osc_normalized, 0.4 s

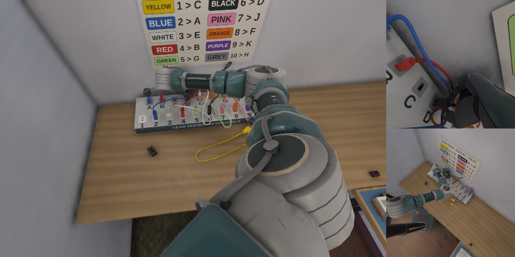R 537 -443 90, -30 -37 -88, 79 -62 0, 6, tips 15 32 124, 16 63 126, 7 43 74, -10 40 66, -21 39 60. Base. Head -45 57. Camera 103 -54 696, 38 -38 -84, -71 -71 0

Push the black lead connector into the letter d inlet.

[-0.015, 0.006, -0.058, 0.000, 0.000, 0.000, 1.00, 0.000, 0.041, -0.006, 0.002, -0.026, -0.007, 0.000, 0.000, 0.000, 0.000, 0.000, 0.000, 0.000, 0.000, 0.000, 0.000, 0.000, 0.000, 0.000, 0.000]
